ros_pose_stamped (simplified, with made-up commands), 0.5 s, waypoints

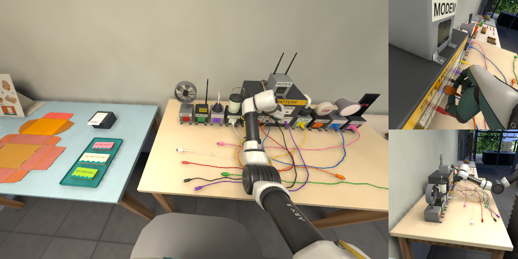R 661 -355 111, 43 -1 -90, 8 -100 5, 6, tips 18 32 107, 18 61 108, 7 45 63, -10 43 56, -22 42 51. Base. Camera 95 3 582, 67 6 -74, 8 -100 -1
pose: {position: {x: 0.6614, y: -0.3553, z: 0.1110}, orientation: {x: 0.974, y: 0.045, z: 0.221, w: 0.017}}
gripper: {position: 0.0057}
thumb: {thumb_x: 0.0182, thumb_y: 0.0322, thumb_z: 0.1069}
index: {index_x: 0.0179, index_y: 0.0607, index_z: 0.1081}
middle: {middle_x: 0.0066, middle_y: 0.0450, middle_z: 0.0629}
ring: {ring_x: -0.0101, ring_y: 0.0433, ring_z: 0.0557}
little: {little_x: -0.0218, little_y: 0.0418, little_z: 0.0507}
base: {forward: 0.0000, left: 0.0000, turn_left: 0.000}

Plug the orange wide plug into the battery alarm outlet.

pose: {position: {x: 0.6656, y: -0.3535, z: 0.1110}, orientation: {x: 0.974, y: 0.045, z: 0.221, w: 0.017}}
gripper: {position: 0.0000}
thumb: {thumb_x: 0.0203, thumb_y: 0.0512, thumb_z: 0.0950}
index: {index_x: 0.0219, index_y: 0.0418, index_z: 0.0961}
middle: {middle_x: 0.0066, middle_y: 0.0450, middle_z: 0.0628}
ring: {ring_x: -0.0102, ring_y: 0.0434, ring_z: 0.0555}
little: {little_x: -0.0221, little_y: 0.0417, little_z: 0.0512}
base: {forward: 0.0000, left: -0.0002, turn_left: 0.000}
